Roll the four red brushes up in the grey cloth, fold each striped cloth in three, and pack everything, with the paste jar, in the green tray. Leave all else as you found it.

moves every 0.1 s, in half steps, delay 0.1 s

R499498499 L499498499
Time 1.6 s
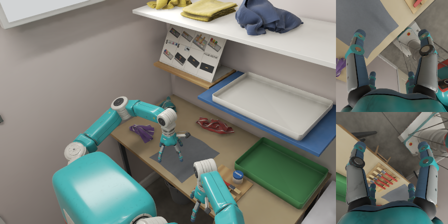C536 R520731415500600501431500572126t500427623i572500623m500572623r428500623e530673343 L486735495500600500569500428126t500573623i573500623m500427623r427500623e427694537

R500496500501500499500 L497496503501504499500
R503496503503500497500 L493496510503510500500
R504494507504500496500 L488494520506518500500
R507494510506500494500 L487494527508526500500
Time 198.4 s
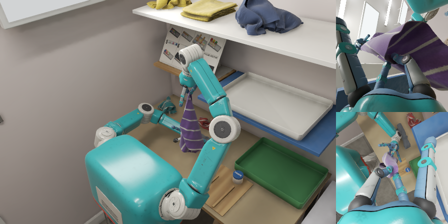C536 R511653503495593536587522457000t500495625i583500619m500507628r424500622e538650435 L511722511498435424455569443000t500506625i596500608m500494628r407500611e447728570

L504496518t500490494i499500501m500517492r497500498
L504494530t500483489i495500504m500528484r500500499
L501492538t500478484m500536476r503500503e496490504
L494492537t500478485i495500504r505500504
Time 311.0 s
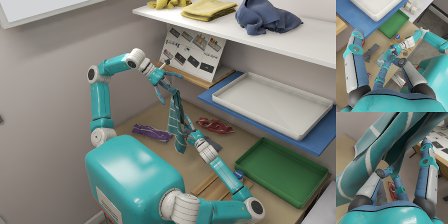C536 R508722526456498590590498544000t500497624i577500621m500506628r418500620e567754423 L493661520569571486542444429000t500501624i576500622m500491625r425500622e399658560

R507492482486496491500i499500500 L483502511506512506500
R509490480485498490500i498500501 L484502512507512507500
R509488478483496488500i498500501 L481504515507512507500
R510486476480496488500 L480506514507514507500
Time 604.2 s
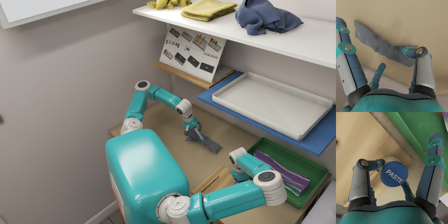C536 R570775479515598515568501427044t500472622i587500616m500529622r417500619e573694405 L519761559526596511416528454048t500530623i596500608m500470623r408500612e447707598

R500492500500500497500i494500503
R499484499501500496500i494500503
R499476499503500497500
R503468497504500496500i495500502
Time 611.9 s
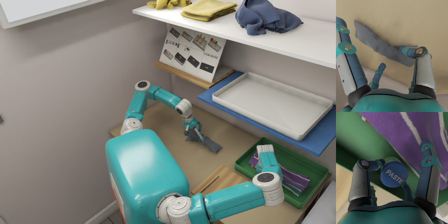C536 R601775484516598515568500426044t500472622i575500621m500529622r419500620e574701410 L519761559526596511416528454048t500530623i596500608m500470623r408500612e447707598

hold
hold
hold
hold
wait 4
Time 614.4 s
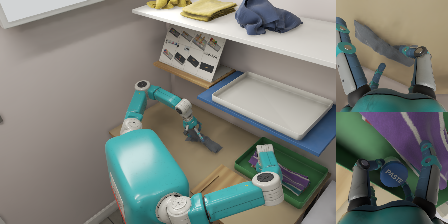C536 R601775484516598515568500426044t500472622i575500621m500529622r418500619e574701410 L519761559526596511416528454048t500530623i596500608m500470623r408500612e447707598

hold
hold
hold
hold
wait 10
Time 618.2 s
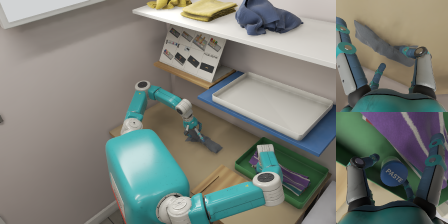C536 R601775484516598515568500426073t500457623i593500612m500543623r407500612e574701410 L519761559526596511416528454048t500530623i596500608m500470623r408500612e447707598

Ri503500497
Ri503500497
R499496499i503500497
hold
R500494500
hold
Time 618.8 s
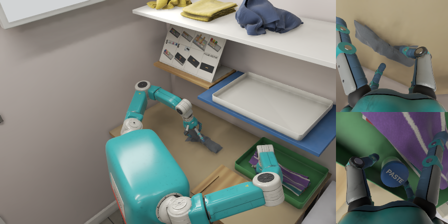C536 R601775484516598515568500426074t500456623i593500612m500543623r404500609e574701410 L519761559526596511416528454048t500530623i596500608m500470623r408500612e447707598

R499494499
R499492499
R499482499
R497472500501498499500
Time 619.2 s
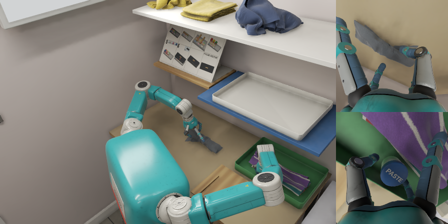C536 R601774484516598515568500426074t500456623i592500612m500543623r404500609e574700410 L519761559526596511416528454048t500530623i596500608m500470623r408500612e447707598

R496460499503498497500
R492454500504498496500
R482456501507496490500
R470462504509492486500
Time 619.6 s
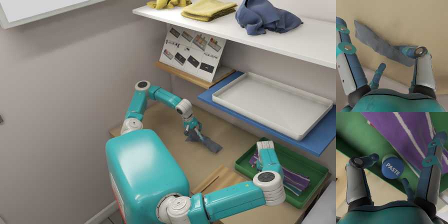C536 R600766484518597518569500427074t500456623i592500612m500543623r404500609e573695406 L519761559526596511416528454048t500530623i596500608m500470623r408500612e447707598

R463470505507490485500
R459478509507488485500
R456484512507486485500
R453486515503486486500
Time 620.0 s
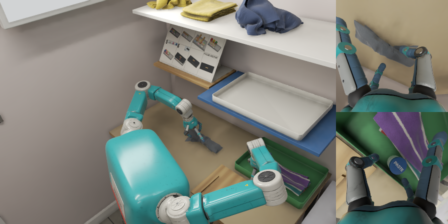C536 R592761486528593525574496433074t500456623i592500612m500543623r404500609e572690403 L519761559526596511416528454048t500530623i596500608m500470623r408500612e447707598

R453490517497488489500
R454494522492490491500
R456498523489492494500e488484545
R456498523489492494500
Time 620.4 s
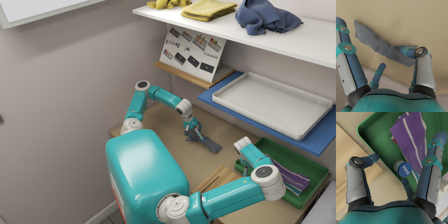C536 R582759490533591525579488440074t500456623i592500612m500543623r404500609e570686410 L519761559526596511416528454048t500530623i596500608m500470623r408500612e447707598

R456498523489490494500
R456498523489490494500
R456498523489492494500
R456498523489492494500
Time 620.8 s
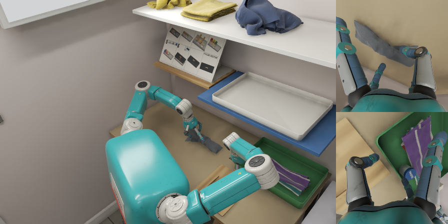C536 R573760495535591520582479447074t500456623i592500612m500543623r404500609e566684420 L519761559526596511416528454048t500530623i596500608m500470623r408500612e447707598

R460498522489492494500
R466498519490492496500
R474498514494494497500
R483498508497496497500
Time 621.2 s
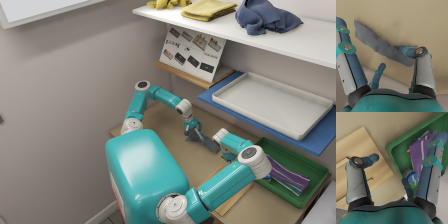C536 R565760500538591515584472454074t500456623i592500612m500543623r404500609e563684428 L519761559526596511416528454048t500530623i596500608m500470623r408500612e447707598

R490496504
hold
R499498499
hold
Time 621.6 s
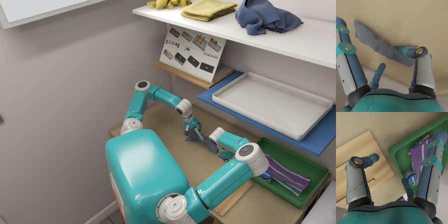C536 R563760501539591515585471455074t500456623i592500612m500543623r404500609e562683429 L519761559526596511416528454048t500530623i596500608m500470623r408500612e447707598

hold
hold
Re506512500
R497496500e519538493
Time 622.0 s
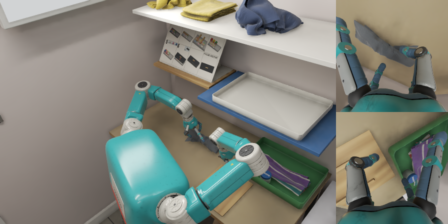C536 R563760501539591515585471455074t500456623i592500612m500543623r404500609e563684429 L519761559526596511416528454048t500530623i596500608m500470623r408500612e447707598

Re527562491
Re527572491
Re524576491
Re517574495
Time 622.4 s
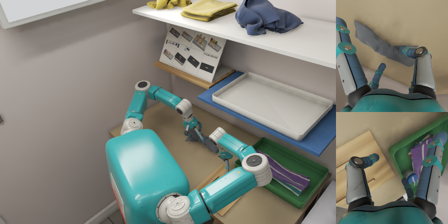C536 R563760501539591515585471455074t500456623i592500612m500543623r404500609e569699427 L519761559526596511416528454048t500530623i596500608m500470623r408500612e447707598

R499498501e513578496
Re506578503
Re503572500
Re499546504
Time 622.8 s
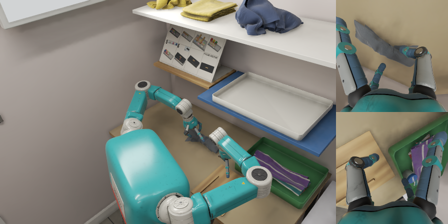C536 R563760501538591515585471455074t500456623i592500612m500543623r404500609e570715426 L519761559526596511416528454048t500530623i596500608m500470623r408500612e447707598

hold
hold
hold
R499496499
B500500501
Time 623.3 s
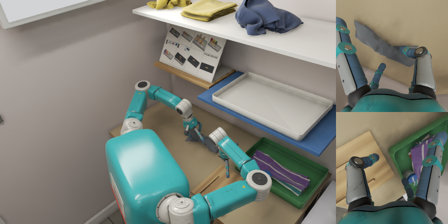C536 R563760501539591514585471455074t500456623i592500612m500543623r404500609e570717427 L519761559526596511416528454048t500530623i596500608m500470623r408500612e447707598

B500500510
B500500525
R496496501 B500500542
L496496501 B500502553
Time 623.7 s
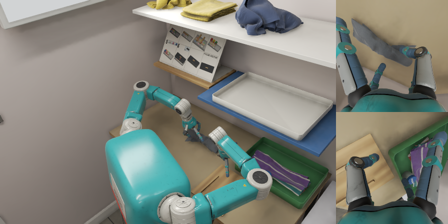C536 R561760505538591516587471459074t500456623i592500612m500543623r404500609e572717434 L514761561526596512418528450048t500530623i596500608m500470623r408500612e438707596

R499498501 B500504562
R500500503 L499500501 B500505566
R499498501500498500500 B500508565
B500510559
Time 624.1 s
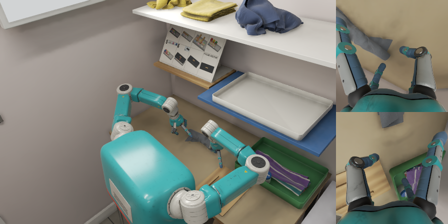C536 R550760523534591523593471476074t500456623i592500612m500543623r404500609e574717456 L493761569523596517429528435048t500530623i596500608m500470623r408500612e411707589

R500498500500500500500 B500513550
B500515537
R501498499 B500517522
L501496499
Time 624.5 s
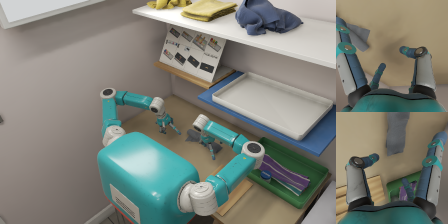C536 R541760535531591528595471490074t500456623i592500612m500543623r404500609e574717469 L478761573521596520439528426048t500530623i596500608m500470623r408500612e396707582

hold
hold
hold
R501498499
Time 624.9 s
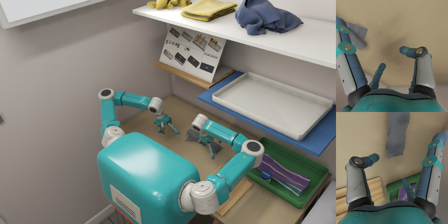C536 R540760535530591528595471490074t500456623i592500612m500543623r404500609e574717469 L477761572521596520439528426048t500530623i596500608m500470623r408500612e396707582

hold
hold
hold
Ri502500498m500501500 B500500500
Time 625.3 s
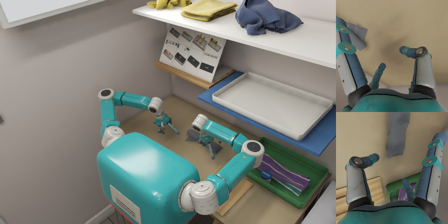C536 R540760535530591528595471490074t500456623i592500612m500543623r404500609e574717469 L477761572520596520439528426048t500530623i596500608m500470623r408500612e396707581

Rt500494502i498500502m500506502r504500504
Rt500487502i491500506m500516502r512500509
Rt500479502i485500509m500523501r519500513
Rt500477499i484500509m500523499r519500511
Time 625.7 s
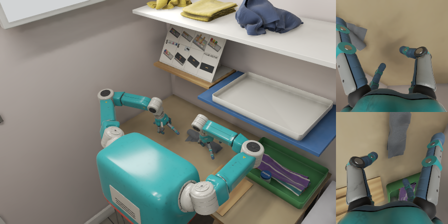C536 R540760535530591528595471490093t500447625i586500616m500554625r411500614e574717469 L477761572520596520439528426048t500530623i596500608m500470623r408500612e396707581

Rt500483498i489500505m500515498
Rt500492498
Rt500498499r503500501
hold
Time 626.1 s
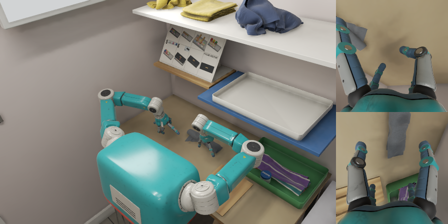C536 R540760535530591528595471490126t500427624i573500623m500572624r426500623e574717469 L477761572520596520439528426048t500530623i596500608m500470623r408500612e396707581

R500498500t500506499i494500500m500495499r507500500
R497498508499500501500t500512500i489500500m500490500r511500500
R493500518497500503500t500505502i492500503m500492503r508500503
R490502527496498504500t500501500i498500500m500498500r502500500
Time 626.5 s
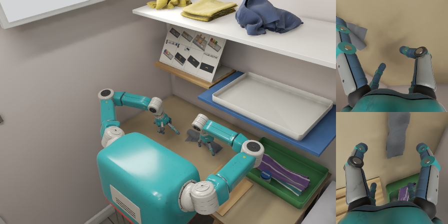C536 R540760537530592527596472491116t500435623i565500624m500565624r435500624e573717470 L477761572520596520439528426048t500530623i596500608m500470623r408500612e396707581

R489504532496498504500t500500499i497500499m500498499r503500499
R488504537496498507500i499500498m500500498r500500498
R488502537496498507500t500503499i498500499m500499499r502500499
R489502535494498506500t500502500i497500500m500498500r503500500
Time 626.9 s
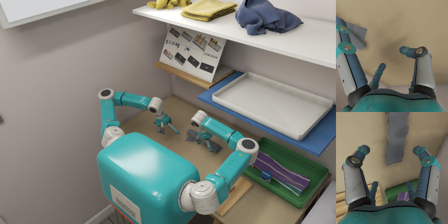C536 R537762544525594524597476493114t500436623i562500623m500563624r438500623e568718475 L477761572520596520439528426048t500530623i596500608m500470623r408500612e396707581

R489506535494498506500t500509502i486500502m500486502r515500502
R489508535494500508500t500501500i499500500m500499500r501500500
R492508535493500510500t500506501i492500501m500492501r508500501
R497512534491500511500t500498499i506500499m500505499r494500499
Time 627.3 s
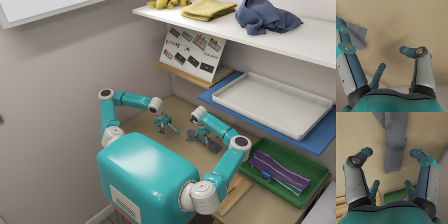C536 R535764552520596519598481495102t500441624i556500624m500557624r445500624e560718480 L477761572520596520439528426048t500530623i596500608m500470623r408500612e396707581

R499514534490498510500m500504499
R501512530490498510500t500497499
R500510525493500510500
R500506517496500507500
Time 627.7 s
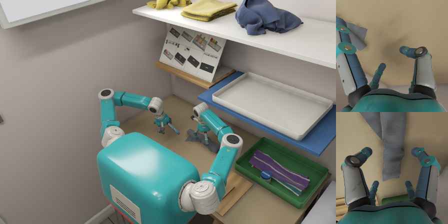C536 R535767559512599511599489497107t500440623i560500624m500560624r440500624e552719485 L477761572520596520439528426048t500530623i596500608m500470623r408500612e396707581

R500502511497500503500
R500500506499500501500
hold
hold
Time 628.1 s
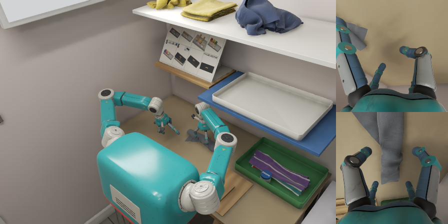C536 R535768561509599509600491497107t500440623i560500623m500561623r440500623e549719486 L477761572520596520439528426048t500530623i596500608m500470623r408500612e396707581

R499502499
R499510499499500501500
R500516500497500503500
R500518500497500503500
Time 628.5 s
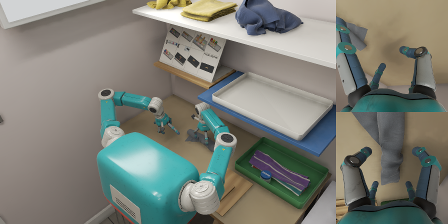C536 R535770561508599509600492497107t500440623i560500623m500561623r440500623e548720486 L477761572520596520439528426048t500530623i596500608m500470623r408500612e396707581

R499520501497500503500
R499520501
R499520501499500501500
R499520501497500503500
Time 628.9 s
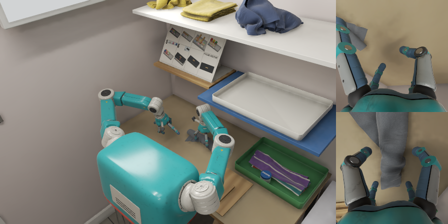C536 R535775561507600507600494497107t500440623i560500623m500561623r440500623e546722487 L477761572520596520439528426048t500530623i596500608m500470623r408500612e396707581

R499518501497500503500
R500516500
R500512500499500501500
R500506500
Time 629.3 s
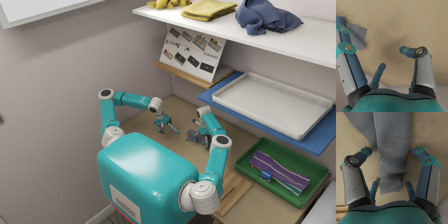C536 R535780562505600505600495497107t500440623i560500623m500561623r440500623e543724488 L477761572520596520439528426048t500530623i596500608m500470623r408500612e396707581

R497500500
R499498499
hold
hold
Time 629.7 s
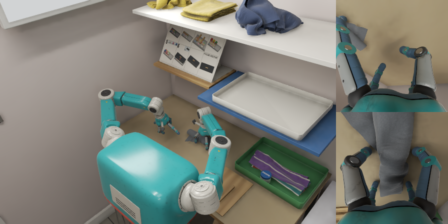C536 R535780562504600504600496497107t500440623i560500623m500561623r440500623e543724488 L477761572520596520439528426048t500530623i596500608m500470623r408500612e396707581

Rt500510500i492500500m500493500r507500500
Rt500514500i489500500m500489500r511500500
Ri489500500m500489500r511500500
Ri489500500m500489500r511500500
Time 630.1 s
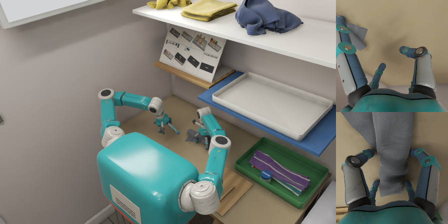C536 R535780562504600504600496497090t500450623i553500623m500553623r447500623e543724488 L477761572520596520439528426048t500530623i596500608m500470623r408500612e396707581

Ri488500500m500489500r511500500
Rt500502500i488500500m500489500r511500500
Rt500505500i488500500m500488500r512500500
Rt500507500i488500500m500488500r512500500
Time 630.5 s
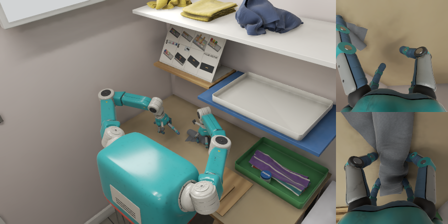C536 R535780562504600504600496497073t500454623i540500623m500541624r459500624e543724488 L477761572520596520439528426048t500530623i596500608m500470623r408500612e396707581

Rt500512500i487500500m500488500r513500500
Rt500512500i487500499m500487499r514500499
Rt500512500i486500499m500498499r502500499
Rt500504499i492500498m500492498r509500498
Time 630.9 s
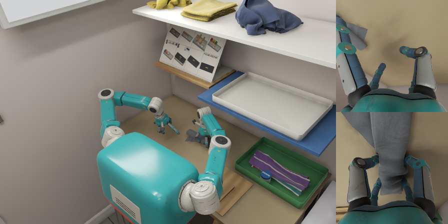C536 R535780562504600504600496497056t500465624i530500624m500534624r466500625e543724488 L477761572521596520439528426048t500530623i596500608m500470623r408500612e396707581

Rt500508498i486500495m500486496r514500496
Rt500511496i482500492m500479493r521500493
Rt500512496i481500492m500481493r518500493
Rt500509497m500487495r512500495
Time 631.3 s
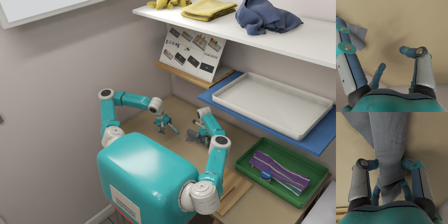C536 R535780562504600504600496497031t500475621i518500620m500519620r481500620e543724488 L477761572520596520439528426048t500530623i596500608m500470623r408500612e396707581

Rt500506499i489500497m500491498r509500498
Rt500501501i495500499m500497500r504500500
Rt500498502i499500501m500501502r500500502
Rt500499501i497500500m500499501r502500500
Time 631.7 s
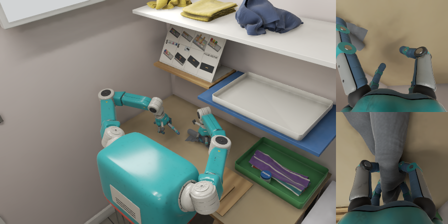C536 R535780562504600504600496497023t500479621i514500620m500515620r483500620e543724488 L477761572520596520439528426048t500530623i596500608m500470623r408500612e396707581

hold
Rt500501500i496500499m500497500r504500499
Rt500502500m500497499
Ri495500498
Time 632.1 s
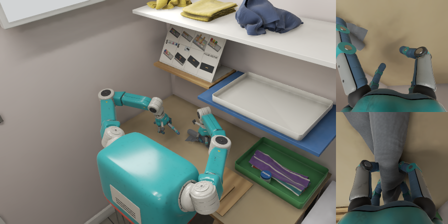C536 R535780562504600504600496497024t500478621i514500622m500516621r482500621e543724488 L477761572520596520439528426048t500530623i596500608m500470623r408500612e396707581

Rm500497499r505500499
R499496499
R499492499t500502499m500496499
R500488500501500499500r505500498
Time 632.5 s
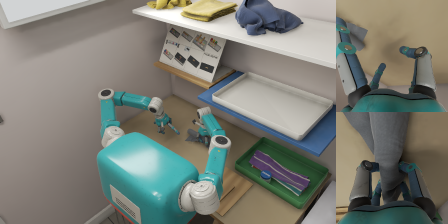C536 R535780562504600504600496497024t500478622i514500622m500516621r483500622e543724488 L477761572520596520439528426048t500530623i596500608m500470623r408500612e396707581

R500484500i494500498
R500482497503500497500t500502500
R499480499
R499482499501500499500t500503500m500495498r506500498
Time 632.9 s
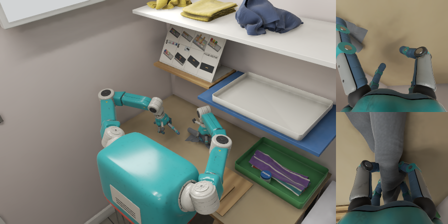C536 R535777562506600506600494497023t500479622i514500622m500516622r483500622e544722487 L477761572520596520439528426048t500530623i596500608m500470623r408500612e396707581

R499480499501500499500t500505499i491500496m500493497r508500497
R500482497503500497500t500506498i489500495m500491496r510500496
R499484499t500507497i487500494m500489495r512500495
R499486499501500499500t500507497i486500493m500488494r513500494
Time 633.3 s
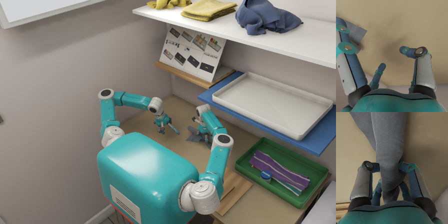C536 R535774562507599507600493497021t500481622i513500622m500515621r484500622e546721487 L477761572520596520439528426048t500530623i596500608m500470623r408500612e396707581

R499488499t500508496i485500492m500487493r514500493
R499492499i485500492r514500493
hold
Rm500488494
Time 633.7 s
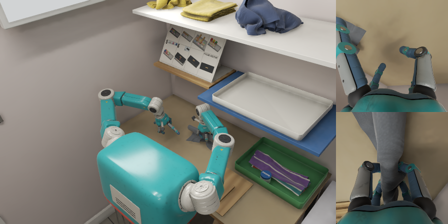C536 R535773562508599508600492497018t500482621i513500622m500513621r485500622e546720487 L477761572520596520439528426048t500530623i596500608m500470623r408500612e396707581

Rt500507497
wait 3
R501490499503500497500
R503484497507500493500
R504476496510500490500
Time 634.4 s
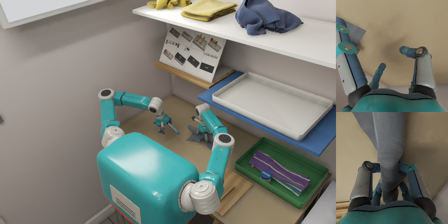C536 R536772562509599509600491497018t500482621i512500622m500513621r485500622e548720486 L477761572520596520439528426048t500530623i596500608m500470623r408500612e396707581

R504474496512500489500
R509472497510500487500
R511472495510500487500
R514474492513500488500
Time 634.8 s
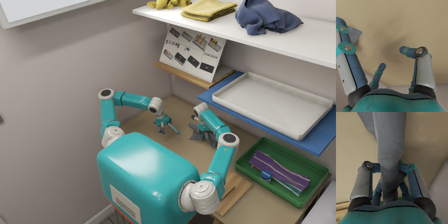C536 R537767562518597518598482496018t500482621i512500622m500513621r485500622e553717484 L477761572520596520439528426048t500530623i596500608m500470623r408500612e396707581

R520476489513502488500
R524480488510502487500e530500479
R529480486512500486500
R530482488513500488500
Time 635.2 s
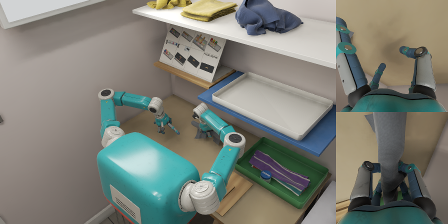C536 R543762560528592526596473493018t500482621i512500622m500513621r485500622e560716480 L477761572521596520439528426048t500530623i596500608m500470623r408500612e396707581

R530480488512500489500
R529480486510500487500
R530480485512500486500
R530482485513500488500
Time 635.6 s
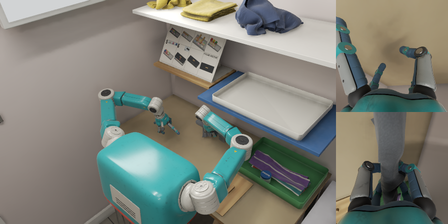C536 R550759558536587535593465490018t500482621i512500622m500513621r485500622e567714476 L477761572520596520439528426048t500530623i596500608m500470623r408500612e396707581

R533482485512500489500
R536484482509500489500
R540488478506500492500
R541492477
